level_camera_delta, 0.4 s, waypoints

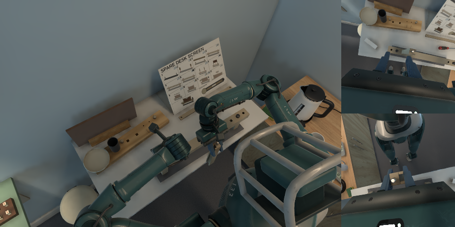R 179 873 351, 28 87 -42, -84 1 -55, 27. L -29 827 345, -24 90 36, 84 0 55, 45. Base. Camera 1220, 0 86 51, 100 0 0

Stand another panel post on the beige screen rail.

R500500501500500500475 L500500502499499500500 B518474500
